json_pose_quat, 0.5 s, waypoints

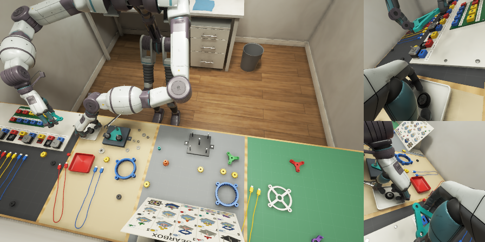R 650 -395 138, 0 0 -100, 79 61 0, 68, tips 21 13 153, 29 100 154, 6 101 155. L 646 -229 5, -1 1 -100, -74 67 1, 28, tips 24 -24 133, 25 -92 135, 9 -54 92. Base. Camera 1069 439 984, -51 -13 -85, -18 98 -4
{"right": {"position": [0.650, -0.395, 0.138], "rotation": [0.000, 0.440, 0.898, 0.000], "gripper": 0.068, "thumb": [0.021, 0.013, 0.153], "index": [0.029, 0.100, 0.154], "middle": [0.006, 0.101, 0.155]}, "left": {"position": [0.646, -0.229, 0.005], "rotation": [0.001, 0.405, -0.914, -0.004], "gripper": 0.028, "thumb": [0.024, -0.024, 0.133], "index": [0.025, -0.092, 0.135], "middle": [0.009, -0.054, 0.092]}, "base": [0.000, 0.000, 0.000]}

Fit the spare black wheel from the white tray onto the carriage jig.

{"right": {"position": [0.651, -0.395, 0.138], "gripper": 0.053, "thumb": [0.023, 0.034, 0.151], "index": [0.029, 0.087, 0.153], "middle": [0.006, 0.094, 0.153]}, "left": {"position": [0.646, -0.229, 0.004], "rotation": [0.001, 0.404, -0.915, -0.006], "gripper": 0.022, "thumb": [0.024, -0.030, 0.133], "index": [0.025, -0.087, 0.135]}}
